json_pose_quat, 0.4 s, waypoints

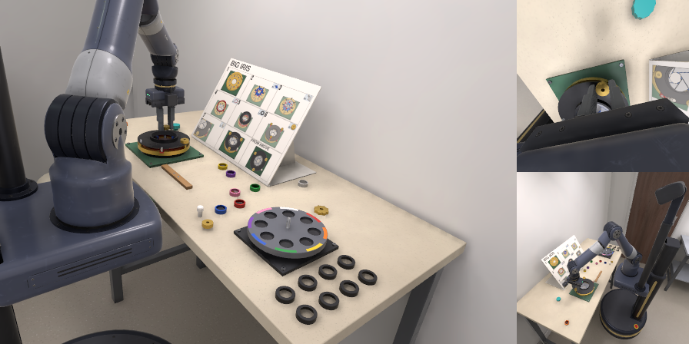R 394 386 59, 0 0 -100, 100 5 0, 24. Base. Camera -109 -676 468, 59 68 -43, 78 -61 9
{"arm": {"position": [0.394, 0.386, 0.059], "rotation": [0.001, 0.688, 0.726, -0.001], "gripper": 0.024}, "base": [0.000, 0.000, 0.000]}

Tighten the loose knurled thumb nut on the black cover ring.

{"arm": {"position": [0.394, 0.387, 0.059], "rotation": [0.001, 0.945, 0.328, -0.002], "gripper": 0.000}}
